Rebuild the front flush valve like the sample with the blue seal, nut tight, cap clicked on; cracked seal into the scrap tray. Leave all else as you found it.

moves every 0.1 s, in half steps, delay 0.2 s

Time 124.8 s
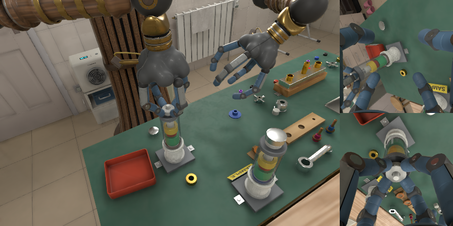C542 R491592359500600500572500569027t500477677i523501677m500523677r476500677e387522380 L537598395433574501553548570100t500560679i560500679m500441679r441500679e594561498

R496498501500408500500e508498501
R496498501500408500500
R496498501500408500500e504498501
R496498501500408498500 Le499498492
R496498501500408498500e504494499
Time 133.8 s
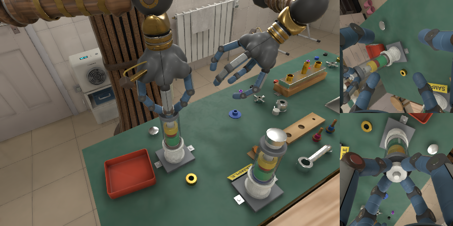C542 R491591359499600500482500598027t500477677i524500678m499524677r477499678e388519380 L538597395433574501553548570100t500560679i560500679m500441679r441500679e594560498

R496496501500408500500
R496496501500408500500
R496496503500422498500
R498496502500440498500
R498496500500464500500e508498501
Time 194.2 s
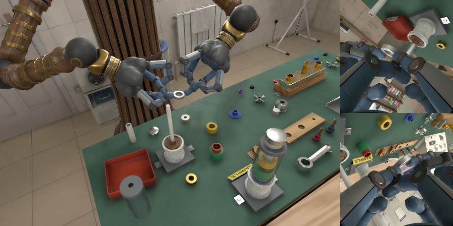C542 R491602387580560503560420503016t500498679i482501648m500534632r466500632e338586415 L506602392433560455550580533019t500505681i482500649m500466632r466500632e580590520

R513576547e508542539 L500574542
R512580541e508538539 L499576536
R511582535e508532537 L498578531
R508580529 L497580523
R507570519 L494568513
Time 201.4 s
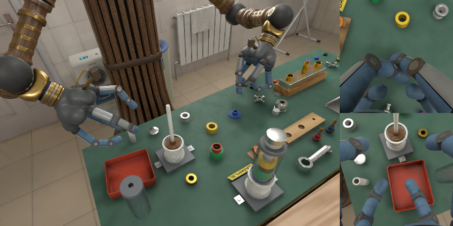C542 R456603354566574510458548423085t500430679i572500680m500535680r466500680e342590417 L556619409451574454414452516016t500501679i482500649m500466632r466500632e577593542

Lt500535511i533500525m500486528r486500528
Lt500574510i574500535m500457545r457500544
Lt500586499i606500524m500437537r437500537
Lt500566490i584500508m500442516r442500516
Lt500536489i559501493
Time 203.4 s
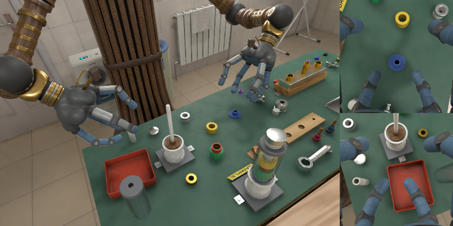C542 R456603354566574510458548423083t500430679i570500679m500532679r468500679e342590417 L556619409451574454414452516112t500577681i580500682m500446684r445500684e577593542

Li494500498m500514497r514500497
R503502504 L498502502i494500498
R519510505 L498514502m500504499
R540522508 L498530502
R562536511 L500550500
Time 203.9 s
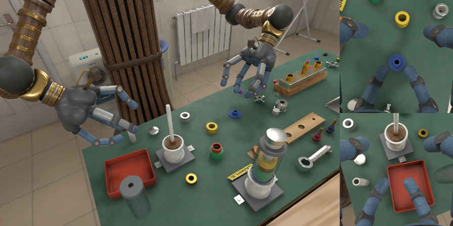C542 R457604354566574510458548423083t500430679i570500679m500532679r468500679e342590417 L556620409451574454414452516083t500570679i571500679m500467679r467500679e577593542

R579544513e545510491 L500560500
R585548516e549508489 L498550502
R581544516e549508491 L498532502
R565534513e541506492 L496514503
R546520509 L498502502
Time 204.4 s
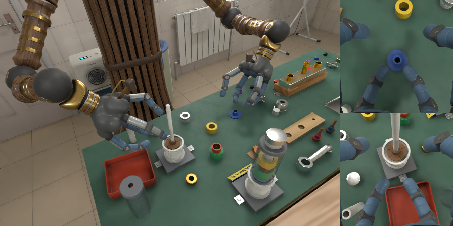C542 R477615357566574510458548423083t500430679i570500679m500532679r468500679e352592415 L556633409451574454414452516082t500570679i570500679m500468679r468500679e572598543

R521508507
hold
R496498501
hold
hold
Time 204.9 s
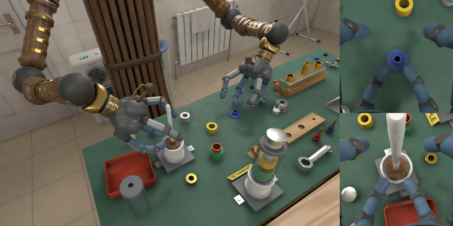C542 R485619358566574510458547423083t500430679i570500679m500532679r468500679e358593414 L556634409451574454414452516082t500570679i570500679m500468679r468500679e571599543

hold
hold
R496498501
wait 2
R500500502
R515506504
R527512508
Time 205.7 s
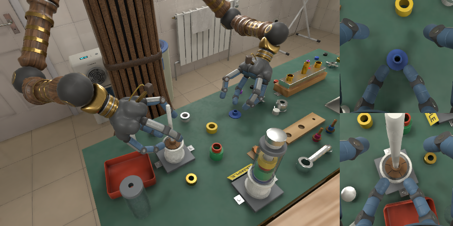C542 R485619358566574510458547423083t500430679i570500679m500532679r468500679e358593414 L556634409451574454414452516082t500570679i570500679m500468679r468500679e571599543

R529512508
R523508507
R515504506
R507502503
R502500502
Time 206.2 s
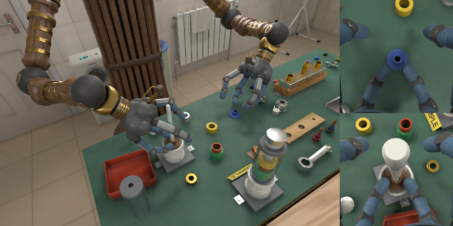C542 R492622359566574510458547423083t500430679i570500679m500532679r468500679e363594413 L556634409451574454414452516082t500570679i570500679m500468679r468500679e571599543

hold
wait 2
Rm500495500r505500500
hold
Rm500495500r505500500
Rm500495500r505500500
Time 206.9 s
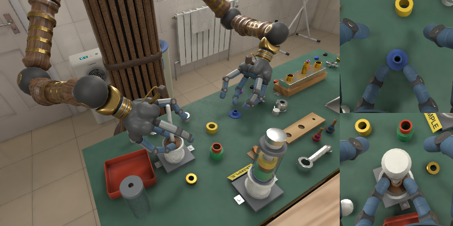C542 R493622359566574510458547423082t500430679i570500679m500531679r469500679e364594413 L556634409451574454414452516082t500570679i570500679m500468679r468500679e571599543

Rm500495500r505500500
Rm500495500r505500500
Rm500495500r505500500
Rm499495500r505500500
Rm498494500r507501499
Rm498493498r509502497
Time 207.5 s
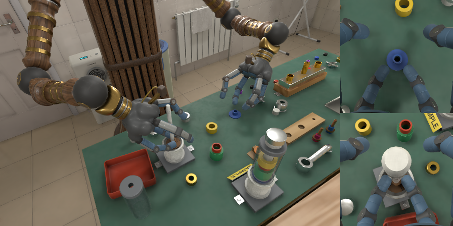C542 R492622359566574510458547423075t500430679i570500679m501525681r475499681e364594413 L556634409451574454414452516082t500570679i570500679m500468679r468500679e571599543

Rm497490496r512503495
hold
hold
R501488504
R501476504m499495497r504503497e498488488
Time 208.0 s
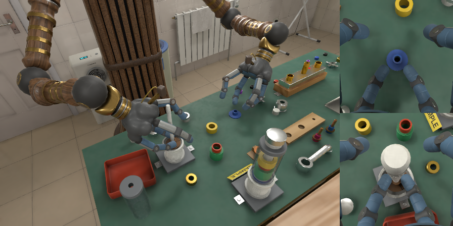C542 R492622359566574510458547423074t500430679i570500679m501524681r476499681e363594413 L556634409451574454414452516082t500570679i570500679m500468679r468500679e571599543

R500456502m498495497r504504497e499478480
R500438502m496493496r505505497e500474476
R501422504m495491495r508506495e502468471
R500412502m494489494r511506494e503464469
R500408502m493489494r511507494e505458467
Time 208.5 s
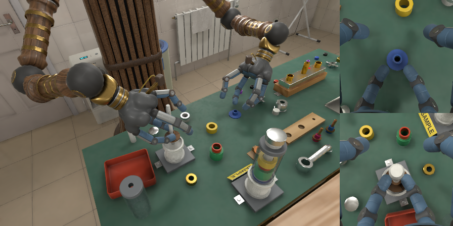C542 R492612359566575509458547423074t500430679i570500679m501523680r476499681e363590410 L556634409451574454414452516082t500570679i570500679m500468679r468500679e571599543

R501408504e505456465
R499406504e507456465
R498410502e507456469
R499424504e506462475
R491442507500504500500e500474484
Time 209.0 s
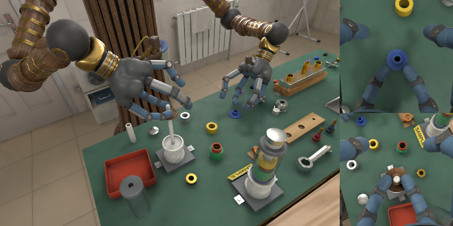C542 R493587360566575509458547423073t500430679i570500679m501523680r476499680e363579401 L556634409451574454414452516082t500570679i570500679m500468679r468500679e571599543

R465466511500516500500e476500504
R437488511502526502500e453522525
R419518498502534502500e444540543
R416546480503540504500e445550553
R423564469503542504500e456554555
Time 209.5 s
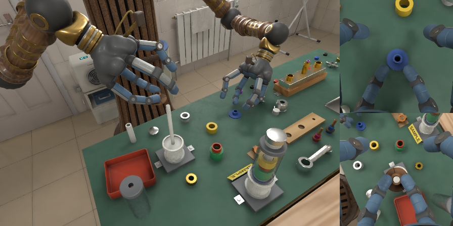C542 R484578361566575500446547430073t500430679i570500679m501523680r476499680e358576400 L556634409451574454414452516082t500570679i570500679m500468679r468500679e571598543

R432572462503542504500e468554555
R441576458501542506500e482552553
R447580459501542506500e492548552
R456584460501542506500e501546550
R461586457501542504500e511544547
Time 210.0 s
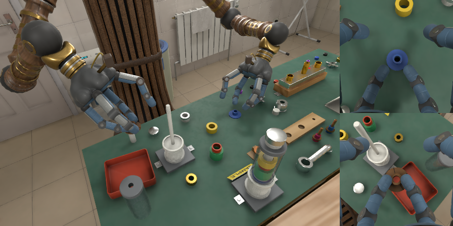C542 R465597350559577476422546458073t500430679i570500679m501523680r476499680e347591416 L556634409451574454414452516082t500570679i570500679m500468679r468500679e571599543

R471592458501544504500e520542541
R480596459501542506500e529538534
R492590463501540506500e538532527
R502584471501536504500e541528520
R506570483499526504500e533520515
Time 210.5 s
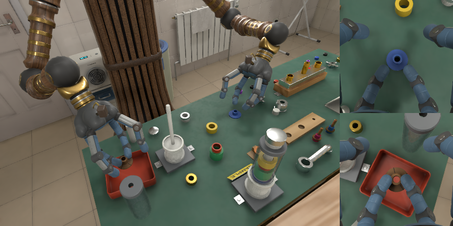C542 R456622338542580458410543492073t500430679i570500679m501523680r476499680e350603429 L556634409451574454414452516082t500570679i570500679m500468679r468500679e571598543

R505554491498514502500
R501536496498506500500
R500524500
R498514502
R498508502
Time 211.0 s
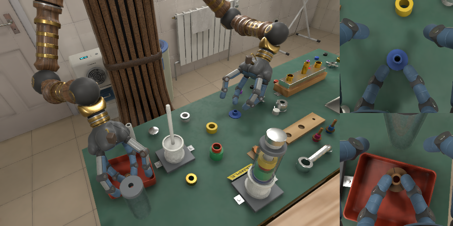C542 R456637334533581451410542508073t500430679i570500679m501523680r476499680e357609434 L556634409451574454414452516082t500570679i570500679m500468679r468500679e571598543

R498504500
hold
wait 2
Rm500505500r495500500
hold
Rm500505500r495500500
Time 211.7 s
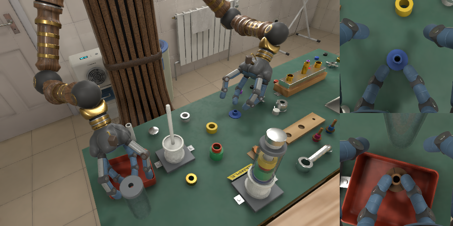C542 R457639334533581451409542508073t500430679i570500679m501523680r476499680e358610436 L556634409451574454414452516082t500570679i570500679m500468679r468500679e571598543

Rm500505500r495500500
Rm499505500r495500500
Rr497500500
hold
Rr500501499
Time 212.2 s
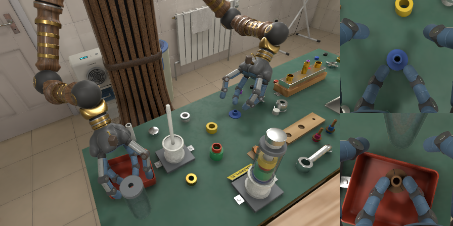C542 R457639334533581451409542508080t500430679i570500679m501530679r469499680e358610436 L556634409451574454414452516082t500570679i570500679m500468679r468500679e571598543

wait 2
R498474502e495488481 L489512496
R496452503 L482524489
R491450507500496500500 L480524489
R489456518500490500500 L485518492
R493458546500480498500e477496506 L489512496
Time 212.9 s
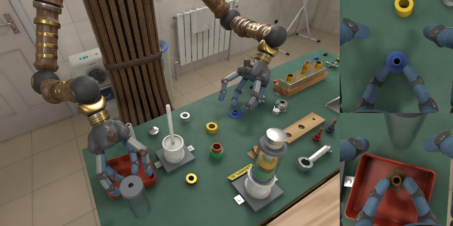C542 R456634334533580451409542508082t500430679i570500679m500532679r468500679e357608433 L554637408451574454414452516082t500570679i570500679m500468679r468500679e570600542

R501460575499470496500e471504521 L491506497
R516468593499466496500e478510528
R529478599500462498500e486510526
R541488599500460498500e493508521
R547494598499460496500e494508515 L498500500
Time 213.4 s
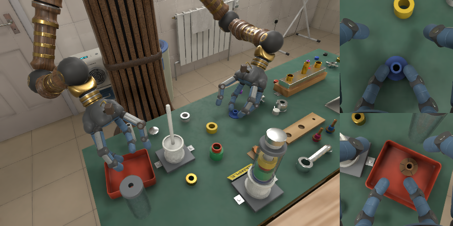C542 R457623349544579458411543488082t500430679i570500679m500532679r468500679e351609437 L552640406451574454414452516082t500570679i570500679m500468679r468500679e569601541

R549498598499462496500e498506510
R551500596501462496500e503502504
R556502593501460496500e506500497 L498498502500500498500
R560506590499460496500e511498490
R562510590499460496500e514498486
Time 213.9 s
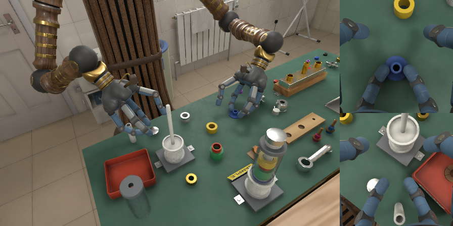C542 R471622376558577475422545457082t500430679i570500679m500532679r468500679e350612443 L552640406451574454414452516082t500570679i570500679m500468679r468500679e569601541

R563514586499460496500e519496481
R570524577499460496500e529494476
R570530564499464496500e534492471
R560532540499470496500 L498498500
R543530514499478496500
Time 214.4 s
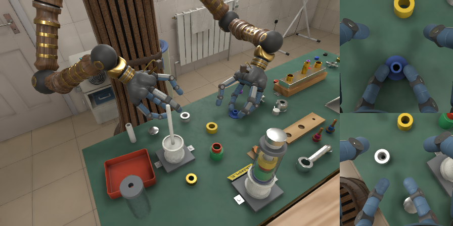C542 R490625399565576498445546431082t500430679i570500679m500532679r468500679e354611439 L552640406451574454413453516082t500570679i570500679m500468679r468500679e569601541

R520518501
R504506499
hold
R496498503500500500500
Lm500503500r503500500
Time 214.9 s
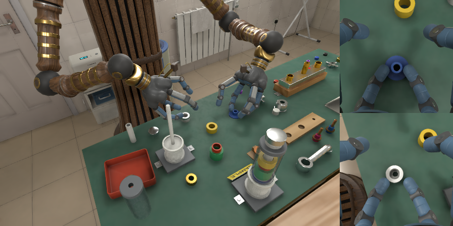C542 R500632405566574509458547422082t500430679i570500679m500532679r468500679e360610434 L552641406451574454413453516082t500570679i570500679m500468679r468500679e569601541

hold
Lm500503500
Lm500503500r503500500
Lm500503500r503500500
Lm500503500
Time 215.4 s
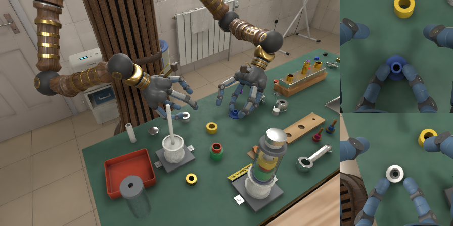C542 R500632405566575509458547422082t500430679i570500679m500532679r468500679e360610434 L552640406451574454413453516079t500570679i570500679m500471679r471500679e569601541

Lm500503500r503500500
Lm500503500
Lm500503500r503500500
Lm499503500
Lr503500500
Lm498503500
